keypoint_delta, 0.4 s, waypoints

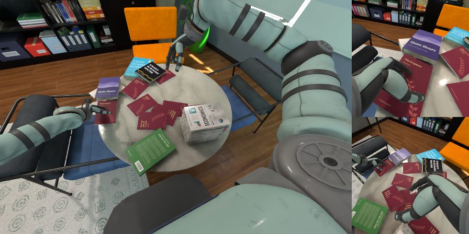R 0 279 402, -23 77 -60, -49 44 75, 41, tips 13 3 104, 13 75 105, 5 37 63. L -341 543 388, 61 67 42, 75 -30 -59, 36, tips 12 -6 104, 13 -73 106, 5 -37 62. Base. Head -24 49. Camera 1333, 4 83 55, 100 -5 0

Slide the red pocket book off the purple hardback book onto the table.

R500500500503498496498502503t500500500i500501500m500500500 L502512498503497496497501501t500501500i500499500m500500500 B500500500 E500500
